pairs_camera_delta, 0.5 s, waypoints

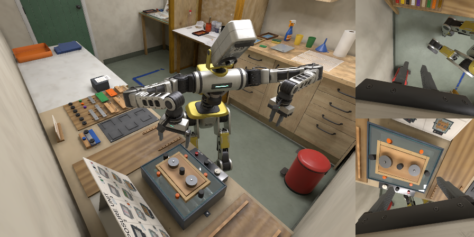R -16 98 881, -2 78 62, -93 -24 27, 110. L 509 17 1066, -2 77 63, -53 -54 65, 32. Base. Camera 888, 1 -77 -64

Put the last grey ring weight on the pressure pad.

R: position x=-2 y=+0 z=-1 rotation rx=+0.9 ry=+0.4 rz=+0.1 grip=+1 | L: position x=+0 y=+0 z=+0
